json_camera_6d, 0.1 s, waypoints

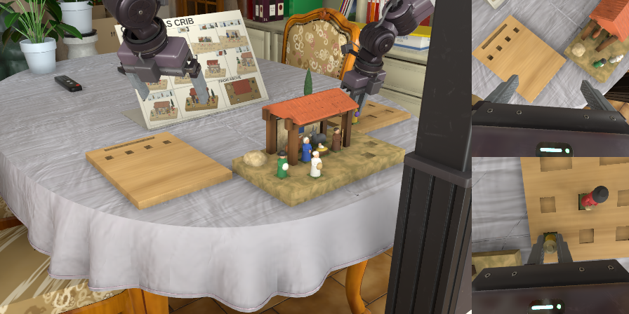R 314 -120 1297, -12 79 59, 82 -26 51, 19. L -115 -116 888, 20 56 80, 94 12 -32, 110. Base. Camera 1252, -2 -91 -42
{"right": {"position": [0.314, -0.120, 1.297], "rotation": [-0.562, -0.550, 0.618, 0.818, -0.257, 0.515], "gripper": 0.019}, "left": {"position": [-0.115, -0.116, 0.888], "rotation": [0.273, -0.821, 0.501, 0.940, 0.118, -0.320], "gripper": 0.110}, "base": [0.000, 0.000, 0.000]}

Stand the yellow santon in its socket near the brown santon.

{"right": {"position": [0.313, -0.134, 1.280], "rotation": [-0.565, -0.547, 0.617, 0.816, -0.259, 0.517], "gripper": 0.000}, "left": {"position": [-0.115, -0.116, 0.888], "rotation": [0.265, -0.820, 0.507, 0.945, 0.116, -0.306], "gripper": 0.110}, "base": [0.000, 0.000, 0.000]}
